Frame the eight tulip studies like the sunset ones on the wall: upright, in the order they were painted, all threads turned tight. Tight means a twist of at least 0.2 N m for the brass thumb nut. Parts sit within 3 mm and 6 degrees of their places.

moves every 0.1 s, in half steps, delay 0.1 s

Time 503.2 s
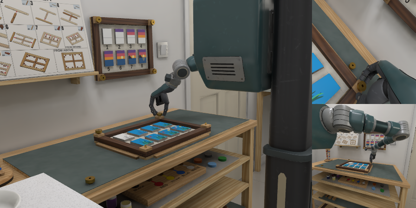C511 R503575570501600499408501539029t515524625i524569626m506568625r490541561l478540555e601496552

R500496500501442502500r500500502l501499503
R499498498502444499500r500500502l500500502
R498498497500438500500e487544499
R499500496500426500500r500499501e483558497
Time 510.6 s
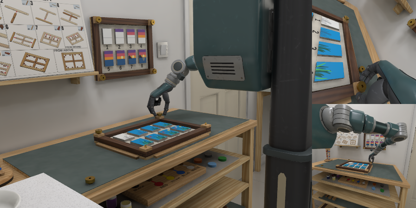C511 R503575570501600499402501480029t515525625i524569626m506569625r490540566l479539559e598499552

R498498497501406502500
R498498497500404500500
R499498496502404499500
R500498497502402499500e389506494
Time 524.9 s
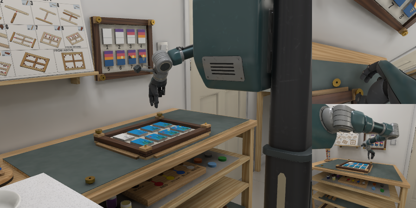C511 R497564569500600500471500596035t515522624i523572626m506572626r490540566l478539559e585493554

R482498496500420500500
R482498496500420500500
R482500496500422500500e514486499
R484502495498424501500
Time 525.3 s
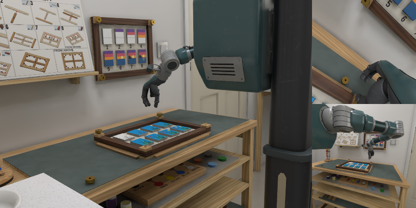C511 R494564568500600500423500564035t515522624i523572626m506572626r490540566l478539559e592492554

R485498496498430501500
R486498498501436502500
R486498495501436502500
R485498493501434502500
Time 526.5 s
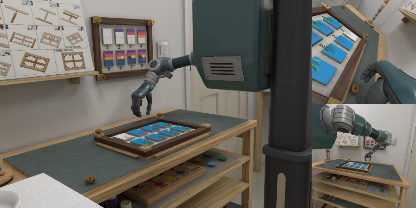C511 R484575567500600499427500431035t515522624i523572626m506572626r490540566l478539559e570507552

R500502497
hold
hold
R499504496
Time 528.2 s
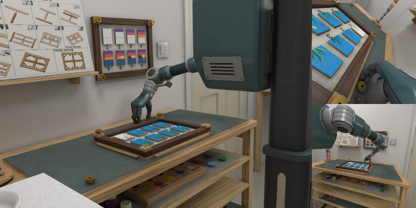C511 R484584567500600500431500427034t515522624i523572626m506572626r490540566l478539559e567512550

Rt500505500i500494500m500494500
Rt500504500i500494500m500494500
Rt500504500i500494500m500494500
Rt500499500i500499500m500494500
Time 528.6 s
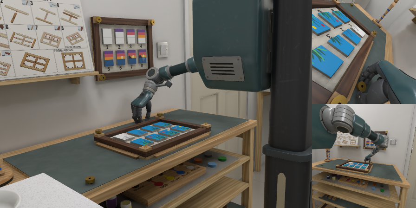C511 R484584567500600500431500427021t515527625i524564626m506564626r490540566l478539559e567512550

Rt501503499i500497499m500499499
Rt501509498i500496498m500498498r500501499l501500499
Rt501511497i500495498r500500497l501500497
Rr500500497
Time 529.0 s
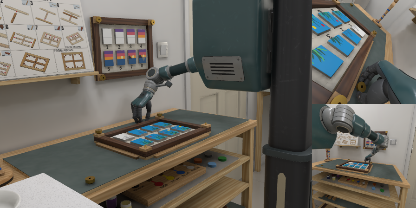C511 R484584567500600500431500427020t515528624i524563625m506562625r490540565l479539559e567512550

R500494497t501509498m500497499r500500497l501500497e496492501
R500486497i498494499r500500497
R500472497r500500497l500500498
R500458497
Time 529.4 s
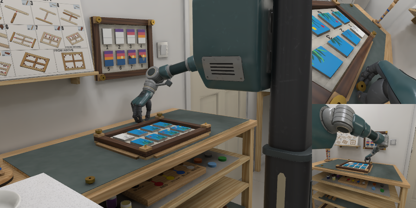C511 R484582567500600500431500427019t515529624i524563626m507562625r490540561l479539555e567510551

R500444490500494500500r500501497l500500498
R501434477500486500500
R502440459500470500500
R505456435500454500500r500501498l500501499e488478501
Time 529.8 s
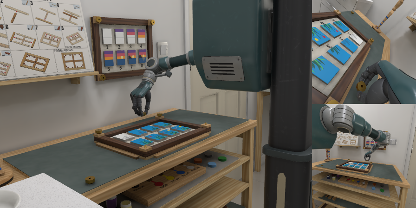C511 R484571564500600500437500423019t515529624i524563626m506562625r490541558l479539553e569506552

R505476415500438500500t501509498i499493498l500501499
R507488401500426500500l500501499
R507498394500420500500t501510498m500496499r499501499l500501499
R506500389502418499500t501511497i499492497e452500488
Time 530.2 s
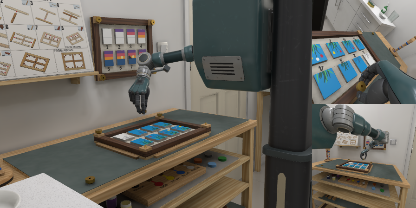C511 R486566547499600501479500402019t515529624i524563626m506562625r490541557l478541552e565503552

R506500389502418499500t501512497r500502499l500501499e445496486
R507498391499418498500i499493498e440498482
R508498393499418498500t502512497e437498479
R507498391499418498500
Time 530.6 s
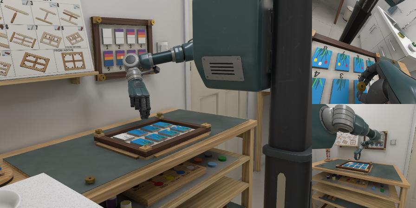C511 R487566524499600500538501407018t514529624i524563626m507562625r490543556l478542551e555502549

R507500391500420500500
R507500391500420500500
R508500393502420499500e424498457
R507500391502418499500e422492450
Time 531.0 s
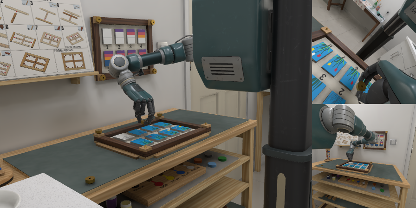C511 R489566502499600500583501444018t515529624i524563626m507562625r490543556l478542551e541503543

R507498391500418500500e422496443
R507498391500420500500e417480434
R506504399500424500500e421476429
R506516409502432499500
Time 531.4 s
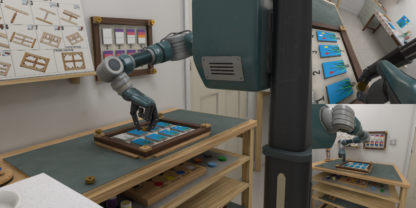C511 R490566480499600500600501500018t515529624i524563626m507562625r490543556l478542551e524501531

R506524426499446498500e452528438
R505522449499462498500e477550458
R503514470500478500500t502510498e491540477
Rt502508498i499494498m500497499e497520490
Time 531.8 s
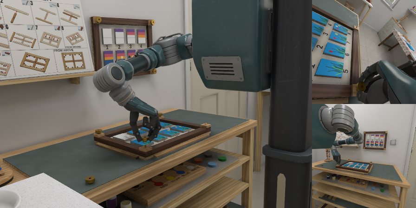C511 R491570466500600499593500536018t515529624i524563626m507562625r490543556l478542551e513504519

R500502497
hold
Rr499500501
hold
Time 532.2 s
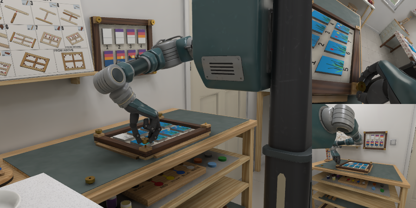C511 R491571466500600499593500537019t515528624i524563626m507562625r490543556l478542551e513507517

hold
R503500498
R503502498e504518499
R502502499502500499500e506526498
R502504499e503520498
R502506499e502510499
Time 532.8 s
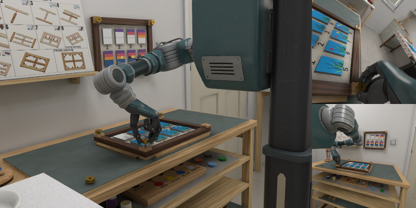C511 R491571466500600500593500537019t515528624i524563626m507562625r489543556l478542551e514510517

R500508497e502508499
R500508497
R502510499
R502506499
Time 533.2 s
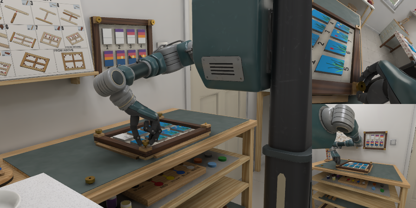C511 R491573466500600500593500537019t515528624i524563626m507562625r489543556l478542551e514512517

hold
hold
R502500499500540500500t502512497i498493498m499497498
R500500500500580500500t502513497m499496498e524498532
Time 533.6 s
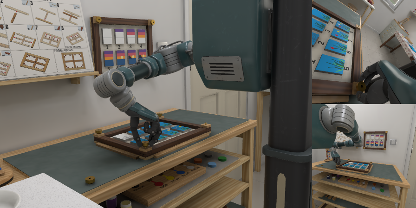C511 R491574466500600500593500537019t515528624i524563625m507562625r489543556l478542551e514512517

R500500500498598501500i498492498r500500499e532494544
R500498500500598503500t502515496i499491498
R502498499498600501500t503516495i499490497m500495498
R502498499500600500500t503518495i498489497m500494498
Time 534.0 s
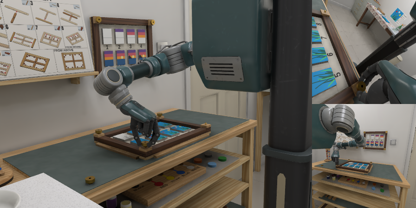C511 R491574466500600500597500476018t515529624i524563626m506561625r490543556l478542551e521513525

R502500499500600500500
R502500499498598501500
R502498499498600501500
R502500499500600500500
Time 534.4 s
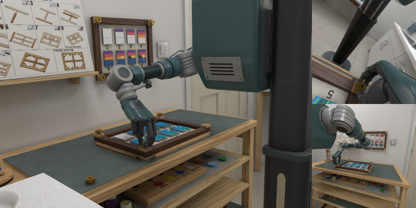C511 R491574466500600500557500418018t514529624i523562626m506561625r490543556l478542551e535518535

R502500499500600500500
R502500499498598501500
R502500499500598503500
R503500498501596502500
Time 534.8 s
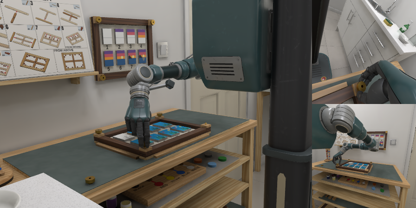C511 R491574466500600500489500401017t514529624i523563626m506561625r490543556l478542551e551521543

R503500498500594500500
R503500498500594500500
R503500498501596502500
R502500496501598502500t505516495i498488496
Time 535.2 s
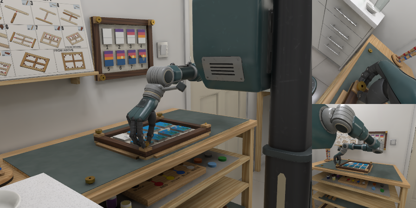C511 R491574466501600500429501430017t514530624i524563626m506562625r490543556l478542551e561525545

R502500496501600502500
R502500496501602502500
R502500496501602502500e459572431
R502500496503600500500e446560426
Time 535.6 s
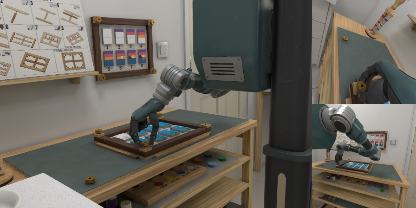C511 R491574466500600499400500494017t515530624i524563626m506561625r490543556l478542551e562540535

R499498496503590500500
R499498496502576499500e442530438
R500498497502550499500e453504470
hold
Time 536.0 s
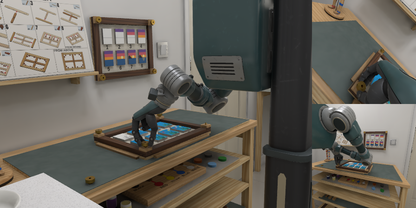C511 R491574466500600499416500555017t515529624i523563626m506561625r490543556l478542551e552551521

R499498496503504500500
hold
hold
R499498496500486500500t503515496i499490497m500496499
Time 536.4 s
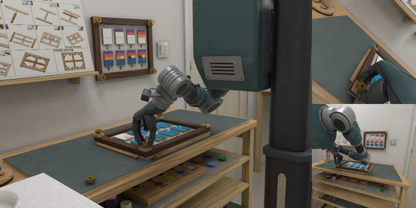C511 R491574466500600500422500562017t515529624i523563626m506561625r490543556l478542551e548550520

R499498496500470500500t501506499i499496499m500498500
R501498494500442500500t500499500i500501500m500500499e528460559
R501500494500418500500t500499500m500501500
R502500496500406500500t500499500i500501500m500502500
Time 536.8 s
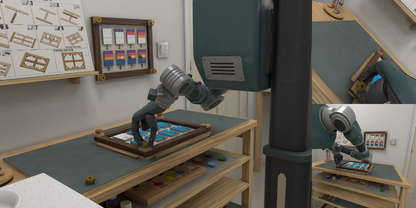C511 R491573466500600501410500544020t515528625i523564626m506562626r490543556l478542551e551546526

R502498496499404498500t500498500i500502500m500502500e548422576
R502500496499402498500t500496500i500504500m500505500r500500501
R500500497499404498500t500498500i500504499m501505499r500500503l500499501
R499500498497406500500i500502499m501505499r500498506l501498505
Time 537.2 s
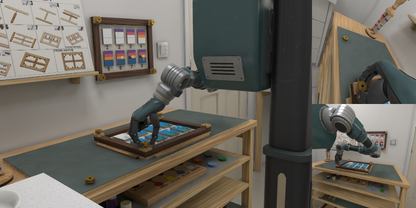C511 R491574466501600501403501476026t515526625i524567626m506566626r490543556l478542551e559531541

R499500498497408500500m501502500r501496505l501499504e484410532
R497498500498412501500i500499500r500498505l501499506e464406521
R497498500500414500500m500499500r500500504
R497500500500414500500l500499504
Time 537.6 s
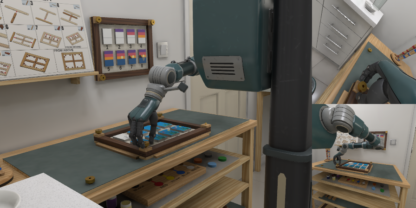C511 R491574466500600500438500421029t515525625i524569625m507570625r490540563l479540556e556513548

R499500498499412498500r500500502
R500500497499408498500
R501498494500404500500
R501500494500402500500
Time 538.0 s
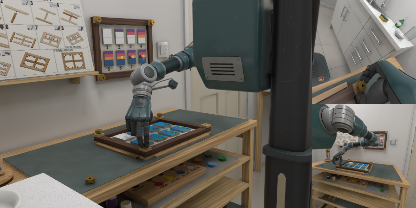C511 R491574466500600500497500400029t515525625i524568625m507569625r490540566l478539560e546509545

R499500496500402500500e424498454
R500500497500404500500
R500498497502404499500
R500500497502404499500
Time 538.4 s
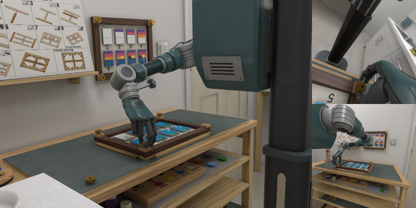C511 R491573466499600499562500422029t515525625i524568625m507569625r490540566l478539560e531509536

R499500498503404500500e437486444
R500502497503404500500
R500500497503404500500
R500500497500410500500e471522457
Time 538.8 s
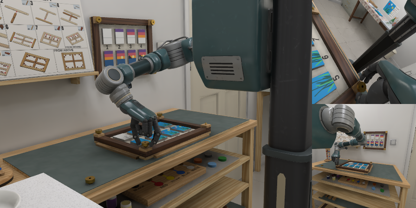C511 R491574466500600500598500480029t515525625i524568625m507569625r490540566l478539560e519507524

R500500497500422500500e488546467
R502502499500444500500
R502500499
R502500499503494500500
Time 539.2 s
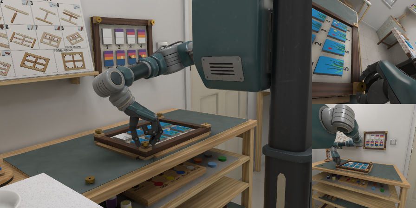C511 R491574466500600499594500535029t515525625i524568625m507569625r490540566l478539560e515512517

hold
R500500497500500500500
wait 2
Rt500506500i500495500m500496500
hold
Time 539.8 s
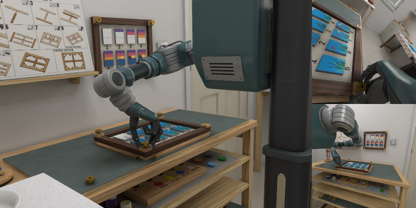C511 R491574466500600500593500538029t515525625i524568625m507569625r490540566l478539560e514512517

Rt500505500i500494500m500496500
Rt500500499i500499500m500496501
Rm500496500
Rt501505499i500496499m500499499
Rt501512498i499493498m500498498r500500498l501501498
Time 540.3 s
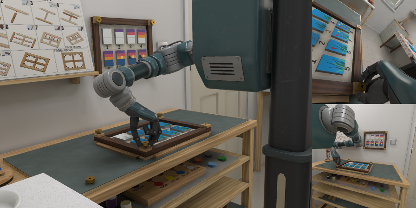C511 R491574466500600500593500537021t515528624i524564626m507564625r490540566l478539560e514512517

Rt502515497i499492498m499496498r500500497
R502500499500522500500r500500497l501500497
R502500499500560500500m500495498r500500497l501500497e519508523
R501500502500590500500r500500497e523480538
R500500500500600500500t502515495i498491497r500500497l500500498e531470549
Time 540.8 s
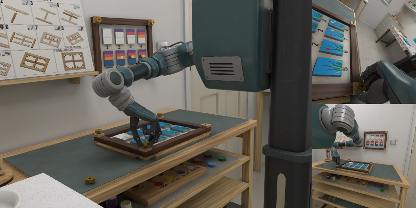C511 R491574466500600500598500519018t514530624i524563626m506563625r490540562l479539556e516513519

R502500499498602501500t503517495m500495498r500500497l500500498
R502500499498602501500t504518495i498490497m500493498l500500498e566528556
R502500499500600500500r500501497l500501498
R503500498500600500500l500501498
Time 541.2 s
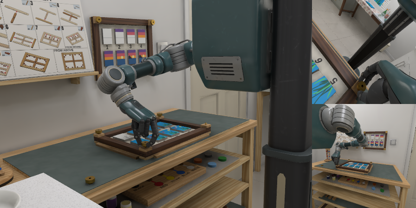C511 R491574466500600500586500449018t513530624i524563626m506563625r490540559l479540554e525512529

R503500498498600501500e579512554
R502500499498600501500
R502500499500600500500t505518494r500501499l500501499
R502500499501602502500
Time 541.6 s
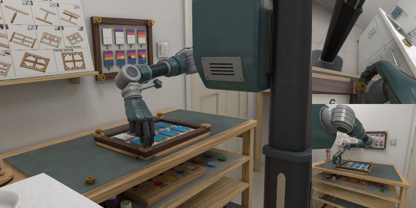C511 R491574466500600500531500405018t513530624i524563625m507563625r490541557l479541552e541515540

R502500496501600502500
R502500496498594501500t505517495m499493497r499502499
R502500496498590501500e553524508
R502500496501590502500
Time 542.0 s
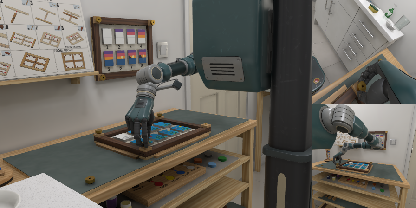C511 R491574466500600500461500408018t514530624i524563626m506563625r490542556l478542551e555515546

R502500496503592500500
R500500497501596502500
R499500496501600502500
R499500496501602502500
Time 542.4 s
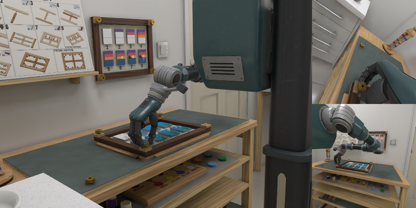C511 R491574466501600500412500452017t514531624i524563626m506564625r490543556l478542551e562527544

R499500496503600500500
R499500496503588500500
R500500497503572500500
R500498497503542500500
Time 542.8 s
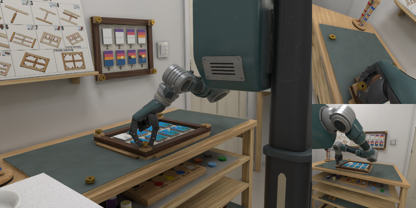C511 R491574466500600499402500519017t514531624i524563626m506563625r490543556l478542551e557543531

hold
hold
R500500497502498499500t504516495
R500500497502486499500t502508498i499495499m500497499
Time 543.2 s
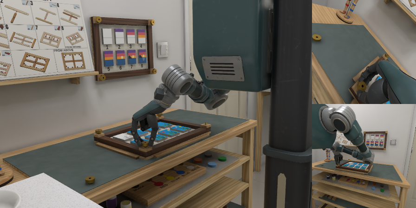C511 R491573466500600500407500537017t515531624i524563626m506563625r490543556l478542551e554547526

R500500497500470500500t499500500i500501500m500501500e514474532
R500500497500442500500t500499500
R500500497500416500500t500499500i500501500m500502500
R500500497500404500500t500498500i500502500m500502500
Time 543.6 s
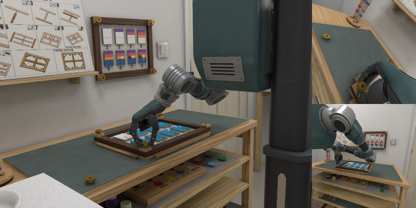C511 R491574466500600500401500515021t515529625i525565626m506565625r490543556l478542551e557542532

R499500498500402500500t500497500i500503500m500503500e524414560
R499498498500402500500t500497500i500503500m500503500
R499498498497404500500
R499498498497406500500t500499500m501500500r500498504l500499504e468416524
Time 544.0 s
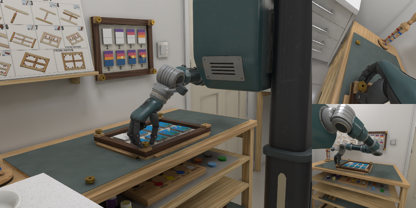C511 R491574466500600501415501448027t515526625i525568626m506568625r490543556l478542551e561526544

R497498500498410501500l500499503
R497498500500410500500i499500499r500498507l501498506
R499500498500408500500r500500504l501499503
R499500496500406500500r500500504l500500503
